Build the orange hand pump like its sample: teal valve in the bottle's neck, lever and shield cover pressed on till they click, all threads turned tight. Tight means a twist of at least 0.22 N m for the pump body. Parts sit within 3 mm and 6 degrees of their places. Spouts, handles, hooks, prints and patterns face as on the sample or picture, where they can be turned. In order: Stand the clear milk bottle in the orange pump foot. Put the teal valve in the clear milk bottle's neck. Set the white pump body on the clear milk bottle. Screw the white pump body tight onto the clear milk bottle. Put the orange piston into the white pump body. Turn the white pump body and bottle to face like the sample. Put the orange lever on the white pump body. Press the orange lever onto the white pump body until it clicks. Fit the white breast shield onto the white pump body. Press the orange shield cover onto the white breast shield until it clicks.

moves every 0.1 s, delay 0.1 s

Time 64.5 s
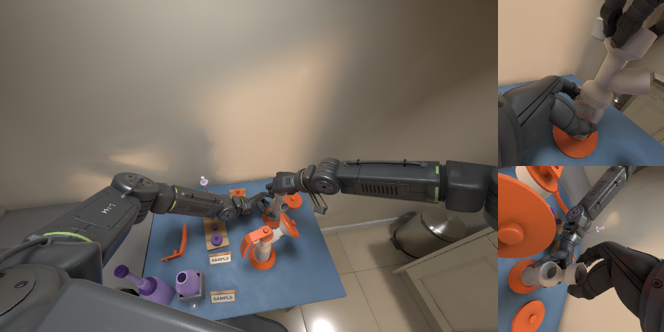C549 R525636342506593537401501515037t512515604i521564605m505564605r492535547l482535543e598558286 L524666344582549472467501406044t513492604i521436606m506436604r492464547l482465543e433595312

R501498501501512500500
hold
Lt502459488i496529490
hold
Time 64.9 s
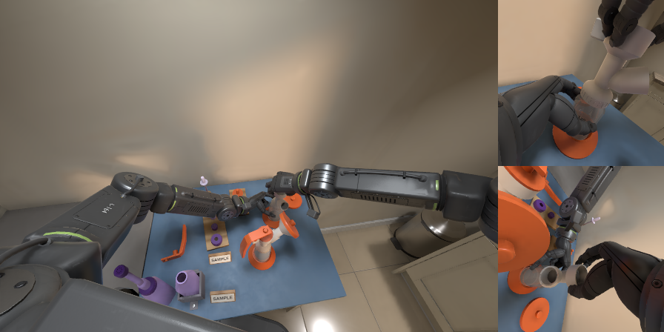C549 R525636343511592537404500527036t512515604i521562605m506564605r492535547l482535542e599562285 L524666345582550472467501406044t513492604i521436606m506436604r492464547l482465543e432595312

hold
Rt502510499i499495499m500494499r500501500
Rt501500500i500501500m500499500r500500499
Rt500499500m500501500r500499500
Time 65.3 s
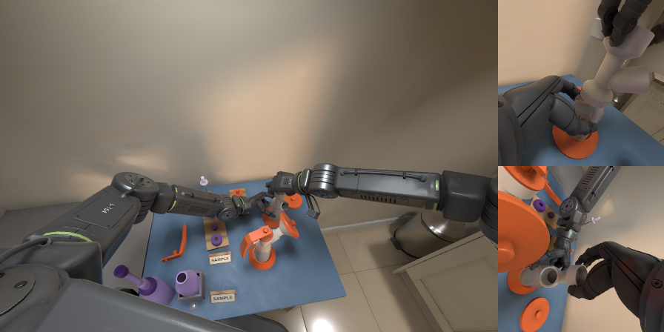C549 R525636343511592537404500527036t512514604i521562605m506564605r492535547l482535542e599562285 L524666345582550472467501406044t514492604i519436606m506436604r492464547l482465543e433595312

Rt500499500i500502500m500502500r500499500
Rt500498500i500502500m500502500 Lt499459488i499528490m499514496
Rt500497500i500502500m500502500
Rt500492500i499509500m500508500r500500503l500498502 L499505498
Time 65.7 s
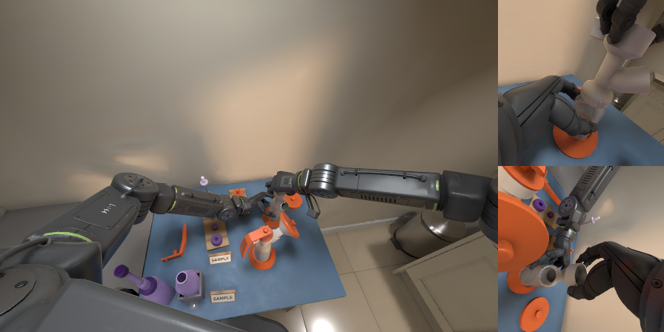C549 R525636343511592537404500528041t512513604i521565605m506567606r492534547l482535542e599562285 L524666345582550472467501406044t514492604i519436606m506436604r492464547l482465543e433595312

Rt500494500i498509500m499507500r500499503l500498505 L500505498
Rm499504500r500499506l500499503
Ri499501500m500500499l501500502
R500494499i500498500l500501503 L500505498
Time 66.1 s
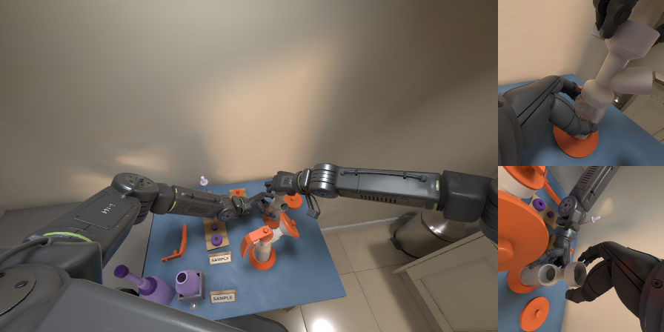C549 R526636343511592537404500528056t512506604i520575606m505574606r492533551l481533546e599562285 L524667345582550472467501406043t514493604i522437606m506436604r492464547l482465543e433595312

R500484499t501500500r500500502
R500479499496498501500
R501482501490494501500r500500502l501499502
R502488503486491502500
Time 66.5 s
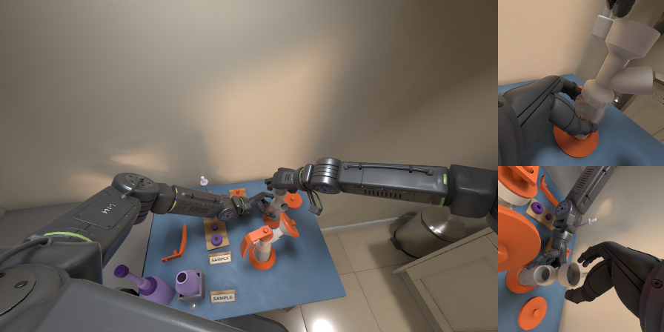C549 R526632343511593536404500527054t513506604i520573606m506573605r492533554l481534549e600559285 L524667345582550472467501406043t515493604i522437606m506436604r492464547l482465543e433595312

R502493505484490503500
R501496504483489504500
R501498502482488504500
R501502502484488504500
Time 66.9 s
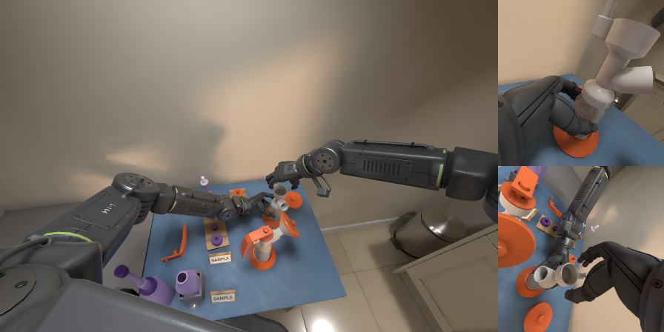C549 R526629344505598519401502516054t513506604i520573606m506573605r492533555l482533550e597555287 L524667345582550472467501406043t515493604i522437606m506436604r492464547l482465543e433595312

R500509501486489504500
R500516501490492503500
R499520500
R500517499
